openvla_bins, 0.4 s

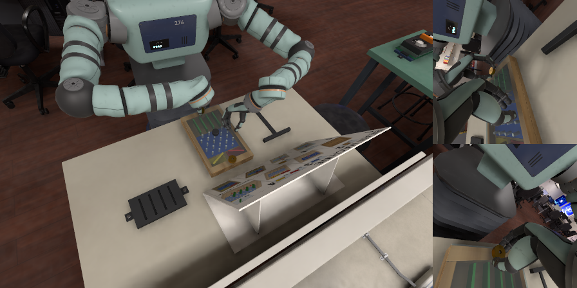R -55 -129 810, -4 55 83, 17 -82 55, 20, tips 13 21 104, 17 55 105, 3 52 105. L 57 -58 769, -13 81 58, 87 38 -32, 14, tips 12 -26 105, 18 -52 105, 4 -52 105. Base. Camera 653, 4 -56 -83

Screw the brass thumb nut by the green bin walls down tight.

128 128 128 125 140 147 12 129 132 127 128 124 127 129 125 128 128 128 128 128 128 128 52 128 128 128 128 128 128 128 128 128 128 128 128
